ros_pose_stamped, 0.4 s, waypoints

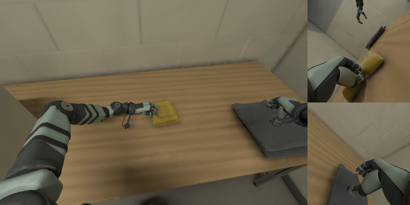R 545 -319 228, 25 -1 -97, 97 0 25, 45, tips 12 10 105, 18 68 105, 3 68 105, -11 69 102. L 589 138 19, 29 -52 -81, -38 71 -59, 4, tips 12 -36 102, 18 -52 106, 3 -52 105, -11 -49 103. Base. Head 14 49. Camera 130 19 654, 64 16 -75, 25 -97 0
right_pose: {position: {x: 0.5450, y: -0.3189, z: 0.2282}, orientation: {x: 0.702, y: 0.701, z: 0.086, w: 0.091}}
right_gripper: {position: 0.0449}
right_thumb: {thumb_x: 0.0122, thumb_y: 0.0104, thumb_z: 0.1047}
right_index: {index_x: 0.0178, index_y: 0.0681, index_z: 0.1054}
right_middle: {middle_x: 0.0033, middle_y: 0.0677, middle_z: 0.1054}
right_ring: {ring_x: -0.0108, ring_y: 0.0688, ring_z: 0.1023}
left_pose: {position: {x: 0.5893, y: 0.1375, z: 0.0187}, orientation: {x: -0.234, y: 0.921, z: -0.300, w: 0.078}}
left_gripper: {position: 0.0036}
left_thumb: {thumb_x: 0.0118, thumb_y: -0.0358, thumb_z: 0.1021}
left_index: {index_x: 0.0183, index_y: -0.0521, index_z: 0.1055}
left_middle: {middle_x: 0.0029, middle_y: -0.0519, middle_z: 0.1049}
left_ring: {ring_x: -0.0113, ring_y: -0.0494, ring_z: 0.1028}
base: {forward: 0.0000, left: 0.0000, turn_left: 0.000}
head: {pan: 0.249, tilt: 0.850}

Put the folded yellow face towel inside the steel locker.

right_pose: {position: {x: 0.5454, y: -0.3193, z: 0.2278}, orientation: {x: 0.702, y: 0.701, z: 0.086, w: 0.091}}
right_gripper: {position: 0.0452}
right_thumb: {thumb_x: 0.0123, thumb_y: 0.0105, thumb_z: 0.1047}
right_index: {index_x: 0.0177, index_y: 0.0669, index_z: 0.1054}
right_middle: {middle_x: 0.0033, middle_y: 0.0672, middle_z: 0.1054}
right_ring: {ring_x: -0.0107, ring_y: 0.0675, ring_z: 0.1023}
left_pose: {position: {x: 0.5904, y: 0.1362, z: 0.0338}, orientation: {x: -0.235, y: 0.921, z: -0.299, w: 0.078}}
left_gripper: {position: 0.0000}
left_thumb: {thumb_x: 0.0178, thumb_y: -0.0658, thumb_z: 0.0841}
left_index: {index_x: 0.0163, index_y: -0.0280, index_z: 0.0946}
left_middle: {middle_x: 0.0036, middle_y: -0.0412, middle_z: 0.1005}
left_ring: {ring_x: -0.0110, ring_y: -0.0458, ring_z: 0.1017}
base: {forward: 0.0001, left: -0.0001, turn_left: 0.000}
